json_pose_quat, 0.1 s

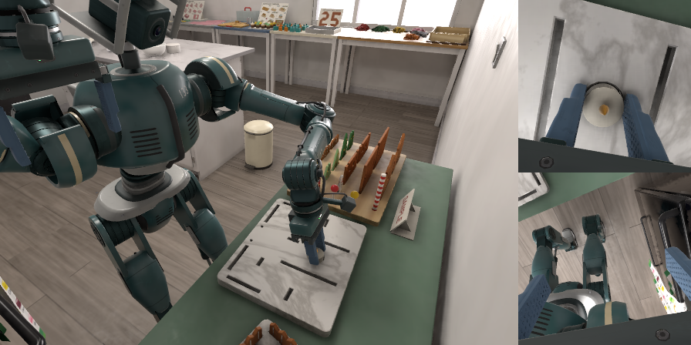R 269 -239 393, 0 0 -100, 0 -100 0, 110. L 501 88 37, 26 4 -96, 18 -98 1, 36. Base. Camera 700 -355 573, -54 64 -55, 77 64 -1
{"right": {"position": [0.269, -0.239, 0.393], "rotation": [0.001, -1.000, 0.000, 0.000], "gripper": 0.110}, "left": {"position": [0.501, 0.088, 0.037], "rotation": [0.007, -0.987, -0.089, -0.134], "gripper": 0.036}, "base": [0.000, 0.000, 0.000]}

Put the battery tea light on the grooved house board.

{"right": {"position": [0.270, -0.239, 0.393]}, "left": {"position": [0.501, 0.088, 0.036], "gripper": 0.051}}
